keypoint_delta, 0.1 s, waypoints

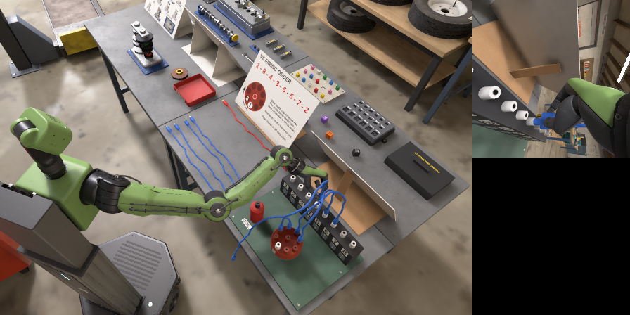R 312 1101 623, 29 73 -62, 94 -10 33, 3, tips 15 33 124, 16 57 125, 7 45 63, -10 43 56. Base. Camera 2113, 0 81 58, 100 0 0

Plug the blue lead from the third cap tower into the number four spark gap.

R499520499506500503498500501t506539479i508462476m500500500r500500500 B500500500
